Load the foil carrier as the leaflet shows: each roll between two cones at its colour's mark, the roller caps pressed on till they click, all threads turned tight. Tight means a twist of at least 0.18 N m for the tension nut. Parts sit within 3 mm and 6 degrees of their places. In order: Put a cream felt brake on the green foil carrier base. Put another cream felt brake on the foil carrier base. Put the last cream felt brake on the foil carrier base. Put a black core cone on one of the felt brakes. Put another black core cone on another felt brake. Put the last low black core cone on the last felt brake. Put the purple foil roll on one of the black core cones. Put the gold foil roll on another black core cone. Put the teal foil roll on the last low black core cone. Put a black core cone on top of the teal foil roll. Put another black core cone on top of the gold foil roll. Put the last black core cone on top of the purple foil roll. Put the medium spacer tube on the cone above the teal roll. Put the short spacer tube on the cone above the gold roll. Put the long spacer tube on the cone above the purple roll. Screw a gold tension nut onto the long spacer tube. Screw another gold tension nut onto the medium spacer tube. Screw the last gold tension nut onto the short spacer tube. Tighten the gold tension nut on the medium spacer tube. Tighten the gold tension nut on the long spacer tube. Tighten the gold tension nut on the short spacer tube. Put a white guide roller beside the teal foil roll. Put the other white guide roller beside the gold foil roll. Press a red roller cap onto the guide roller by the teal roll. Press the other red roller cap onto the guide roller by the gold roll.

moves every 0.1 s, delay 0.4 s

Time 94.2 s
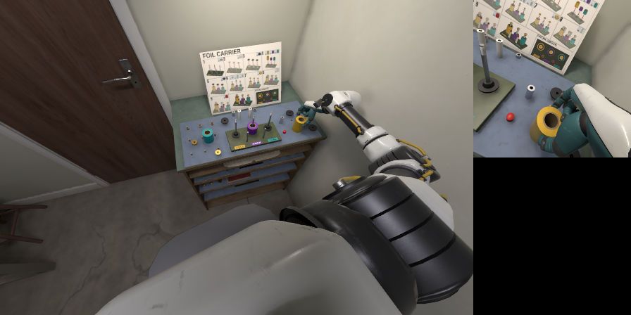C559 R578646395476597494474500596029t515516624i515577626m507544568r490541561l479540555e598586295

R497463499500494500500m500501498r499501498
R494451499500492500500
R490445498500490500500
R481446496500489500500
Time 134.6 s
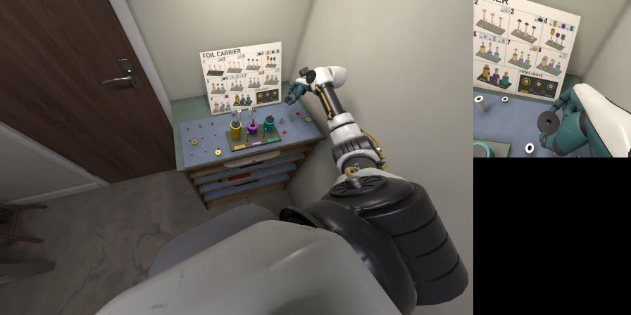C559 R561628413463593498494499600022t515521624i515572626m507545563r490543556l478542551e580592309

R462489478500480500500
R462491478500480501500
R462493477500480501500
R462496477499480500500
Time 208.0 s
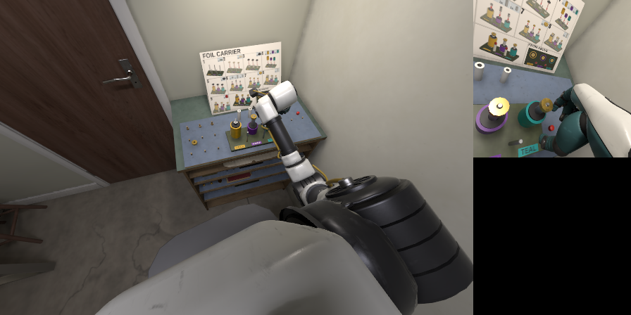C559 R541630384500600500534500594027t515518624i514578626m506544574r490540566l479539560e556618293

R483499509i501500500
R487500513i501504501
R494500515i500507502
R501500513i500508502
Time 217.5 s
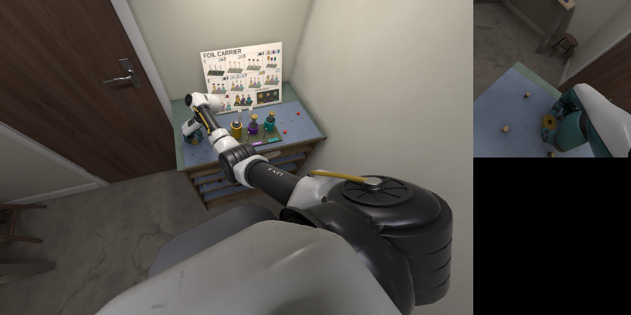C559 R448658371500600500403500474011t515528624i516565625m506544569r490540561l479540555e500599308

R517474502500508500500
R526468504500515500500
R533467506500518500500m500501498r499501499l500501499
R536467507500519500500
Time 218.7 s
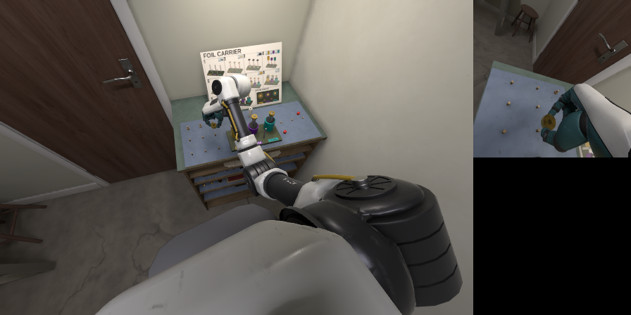C559 R476632377500600500403500524012t515528624i515565625m506545563r490542556l478542551e518612303

R529492505500513499500
R517502503500507499500
R507506501
hold
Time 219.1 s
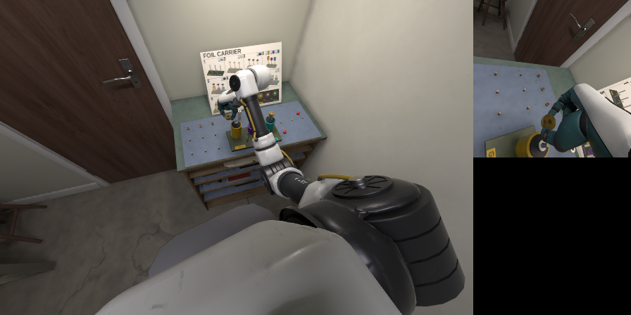C559 R492623380499600500413499549011t515528624i515565625m506545563r490542556l478542551e531613304

R500499499500500500500
hold
hold
R500500498
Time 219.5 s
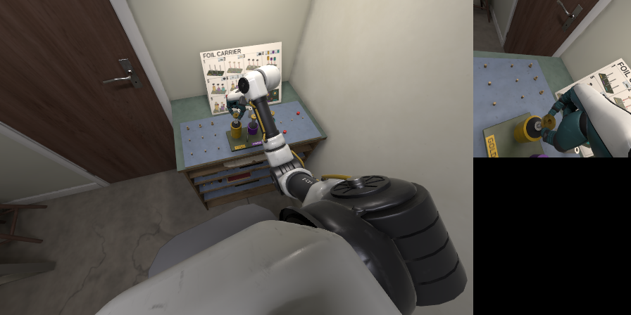C559 R498623382500600500418500557011t515528624i515565625m506545563r490542556l478542551e539614304

R500503497
R499505497
R499505498
R499505499
R499506499
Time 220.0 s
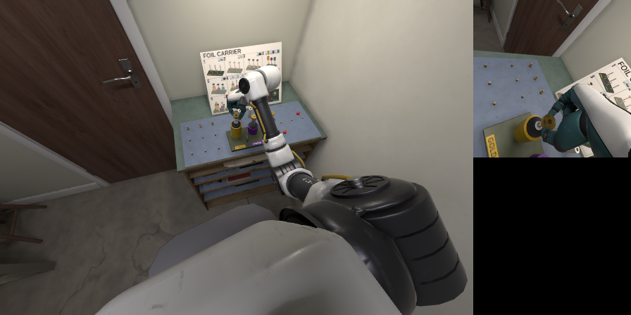C559 R498624382500600500418500557011t515528624i515565625m506545563r490542556l478542551e539614304

R499506498
R500506498t500511497r500501500
R500503499501509499500
R499500499501523499500
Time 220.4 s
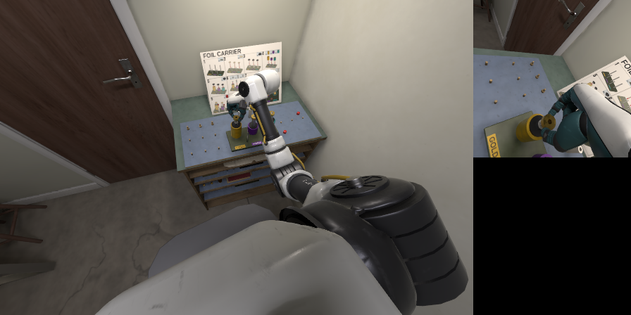C559 R498627382500600500418500557011t515528624i515565625m506545563r490542556l478542551e539615303

R499499498500533500500
R499499498500537500500
R499499499500528500500
R499499499501514499500
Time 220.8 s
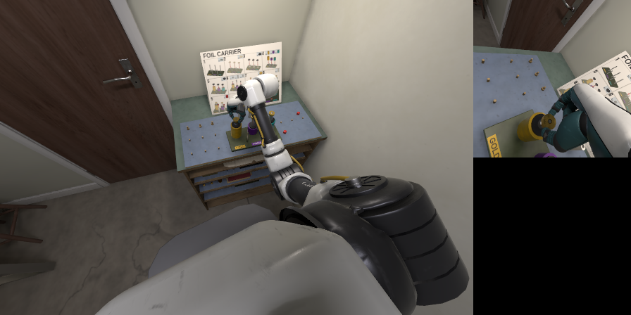C559 R498629382500600500423500564011t515528624i515565625m506545563r490543556l478542551e538616301

R500499499
hold
hold
R500499498t501505499i501495499
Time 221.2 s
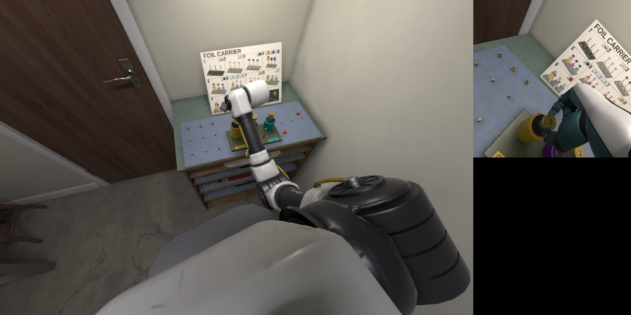C559 R498629382500600500457500590011t513528624i515565625m506545563r490543556l478542551e528619294

R501499497499500501500t499500500i500501500
R502499495t500497500i500502500
R504499492t500495500i500503500
R508499490t500491500i500506499m500499503r500498502l500499502
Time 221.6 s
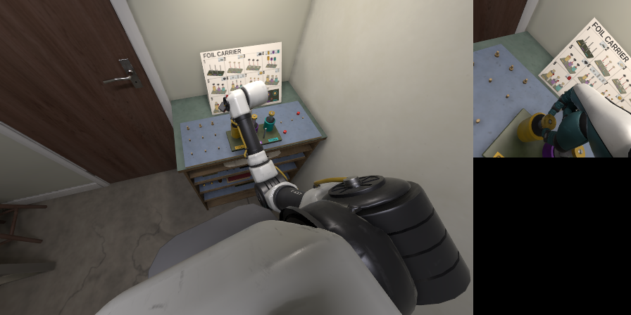C559 R498629382501600501457500590011t514528624i515565625m506545563r490543556l478542551e527620293

R515499490t501493500i500505499m500499506r500497504l500499503
R517499490i500501499r500498507l501498506
R515499490m500500506l500500504
R508498489i500493500m500500506r500499503l500500502
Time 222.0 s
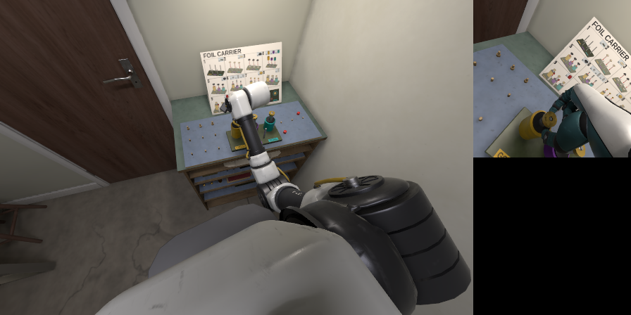C559 R500629380499600500457500590019t513525624i515573626m506545563r490543556l478542551e529620292

R501498487i501491500r500500502l500500502
R494498488i501494500r500500502
R489499489500500500500i501495500m500500501r500500502
R484499491r500500502l500500501
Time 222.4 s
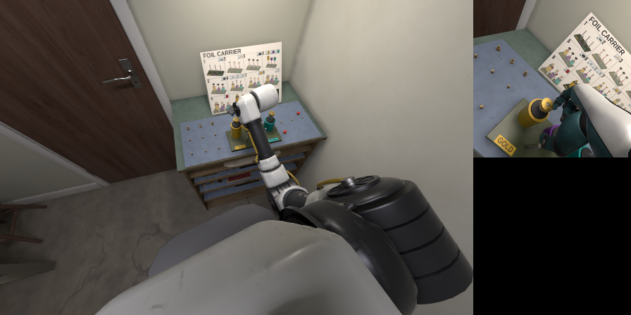C559 R506630376500600500458500591028t514519624i514580625m506544570r490541563l478540556e536621290

R481499495l500500501
R482500501i501504501
R486500507i501506501
R492500510i500507501
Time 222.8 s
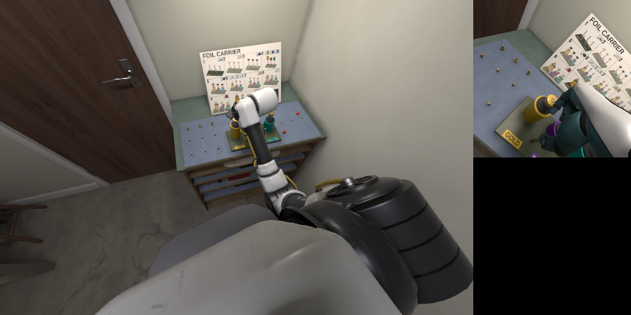C559 R504629372500600500458500591023t514519624i515570625m506544574r490540565l478540558e534623287

R498499512i499507501l501499501
R504499511i498508501
R510498510i498507500
R515498508i498506500
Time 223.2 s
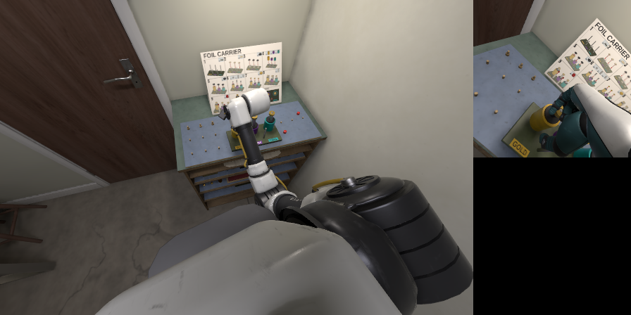C559 R498630373500600500458500591022t514519624i517569625m506544574r490540566l478540559e527623287

R518499504i498500499
R516498498i498495499
R513498492i499492499
R506498489i500493500
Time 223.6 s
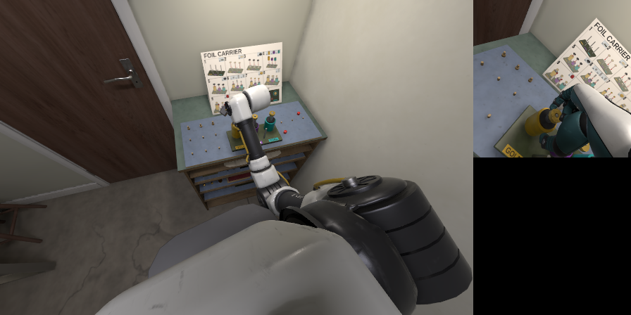C559 R500630377499600500457500590028t514519624i516581626m506544574r490540566l479539560e529621290

R500498488i500494500
R495498489i500496500
R490499489i501495500
R484499491i501496500
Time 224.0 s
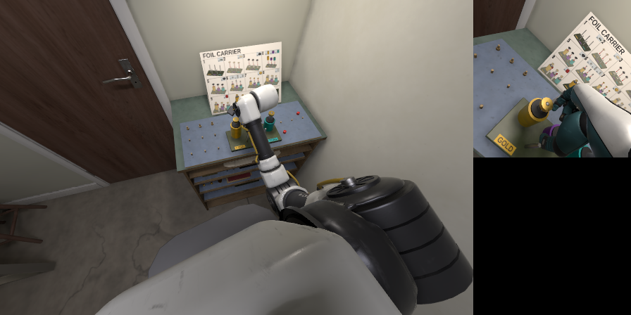C559 R505630376500600500458500591027t514519624i514578625m506544574r490540566l479539560e535622290

R481499495
R482500501i501504501
R485500506i501506501
R491500510i500508501
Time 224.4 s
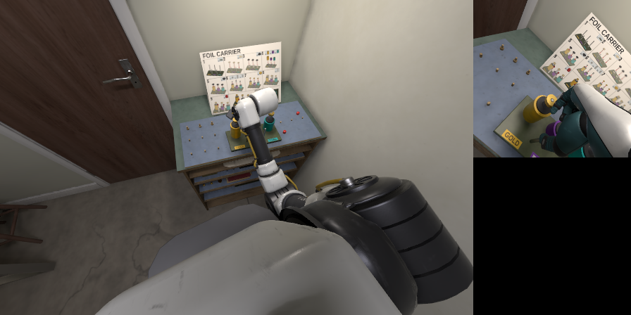C559 R504629372500600500458500591023t514519624i514570625m506544574r490540566l479539560e534623287

R498499512i499507501
R504499511i499506501
R510499510i498507501
R515498508
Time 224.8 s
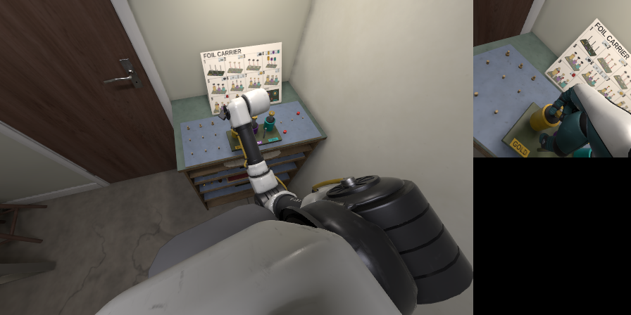C559 R498630373500600500458500591023t514519624i516571625m506544574r490540566l479539560e527623286

R518499504i498500499
R517499498i498495499
R513498492i499492499
R507497489i500493499
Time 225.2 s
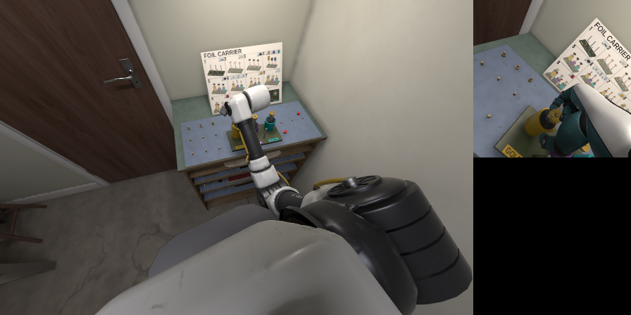C559 R500630377499600500457500590028t514519624i516581626m506544574r490540566l479539560e529621290

R500498488i501494499
R495499488
R490499489i501496500
R485499492
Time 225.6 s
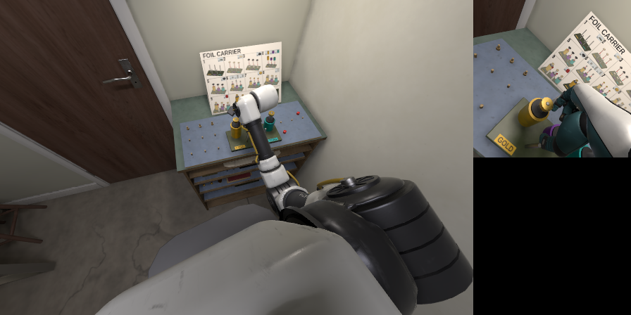C559 R505630376500600500458500591027t514519624i514578625m506544574r490540566l479539560e535622290

R481499496i501501501
R481500501i501504501
R485500505i501507501
R491500509i500508501
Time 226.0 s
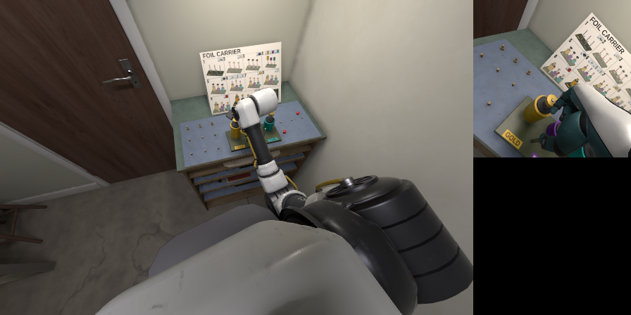C559 R504630372500600500458500591023t514519624i514570624m506544574r490540566l479539560e534623287

R498500512i499507501
R504499512i499506501
R510499510i499506501
R515498507i498504500
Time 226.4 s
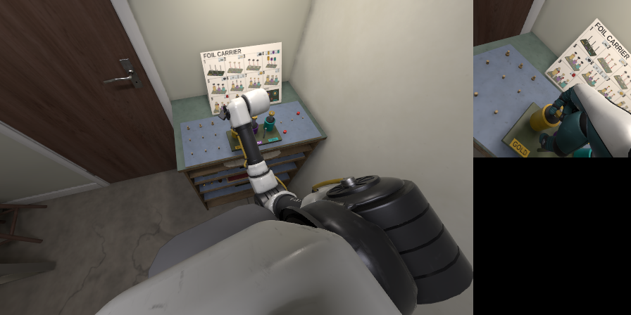C559 R498630373500600500458500591024t514519624i516572625m506544574r490540566l479539560e527623286

R518499503i498499500
R516498497i498495499
R513498492i499492499
R506498489i500493499
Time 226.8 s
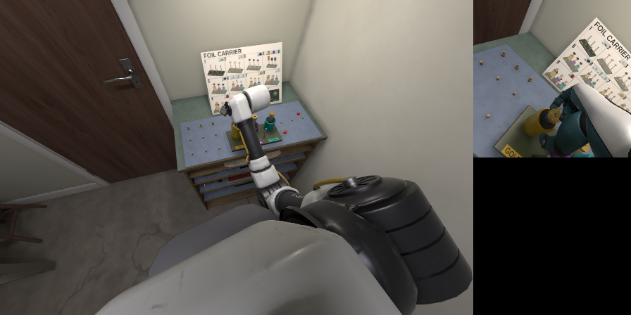C559 R500630377499600500457500590028t514519624i516581626m506544574r490540566l479539560e529621290

R501499488i501493500
R495498488i501495500
R490499489
R488499492
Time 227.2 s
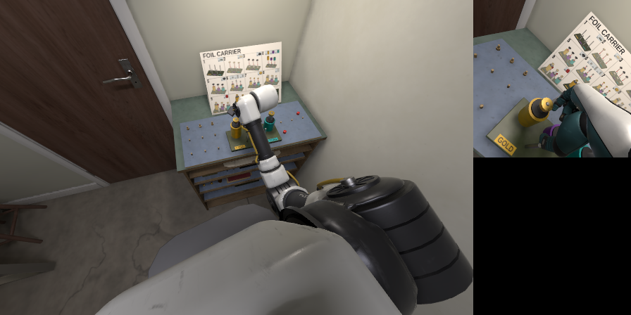C559 R505630376500600500458500591027t514519624i514578625m506544574r490540566l479539560e535622290

hold
R496500499i501503501
Ri501505501
Ri501506501
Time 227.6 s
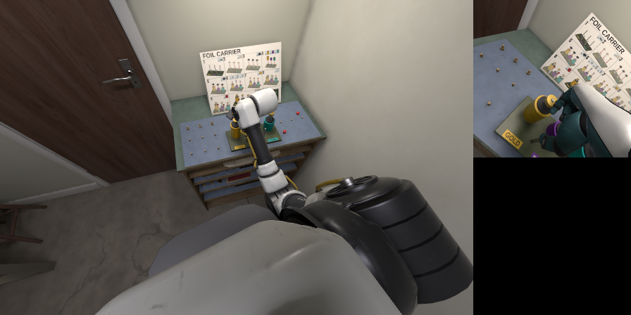C559 R504630372500600500458500591023t514519624i514570625m506544574r490540566l479539560e534623287

R497500500i500507501
R490500500i500508501
R485500501i499509501
R484500505i499511501
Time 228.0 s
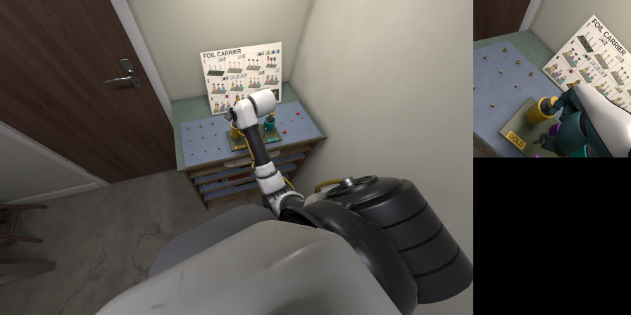C559 R503630372500600500458500591022t514519624i516569625m506544574r490540566l479539560e532623286

R488500509i499512500
R495500512i499511500
R502499513i499509500
R508499512i498506500
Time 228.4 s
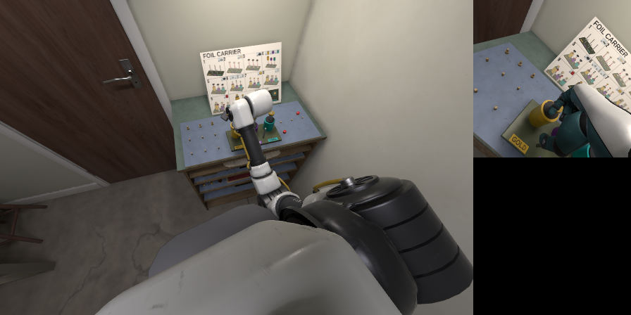C559 R499630372499600500458500591022t514519624i516570625m506544574r490540566l479539560e528623286

R513498509i498503500
R515498504i498498500
R515498499i499495500
R513498495i500493500
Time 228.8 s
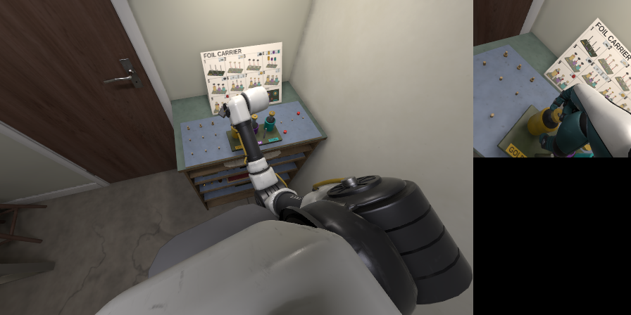C559 R498630376499600500457500590028t514519624i516581625m506544574r490540566l479539560e527622288

R508498491i501493500
R503498489i501492500
R498499488i501494500
R492499488i501494500
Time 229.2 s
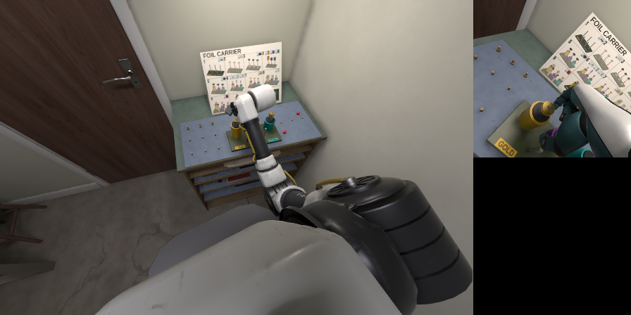C559 R504630377500600500458500591029t514519624i513582625m506544574r490540566l479539560e533621290

R486499490i502495500
R482499493i502497500
R481500499i502502500
R484500504i501505500
